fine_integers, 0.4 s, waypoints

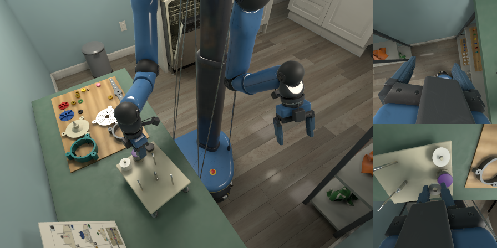R 522 10 158, 0 -1 -100, -31 -95 1, 31. L 254 497 267, 24 40 -88, 66 -73 -15, 94. Base. Camera 838 447 930, -52 -35 -78, -52 86 -4
52170,1010,15774,30959,-4948,67,3080,25426,49663,26694,-26187,-9558,-5425,9400,0,0,0

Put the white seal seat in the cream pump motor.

55842,10701,16388,31009,-5173,123,2096,25416,49655,26693,-26194,-9559,-5426,9400,-13,-11,4
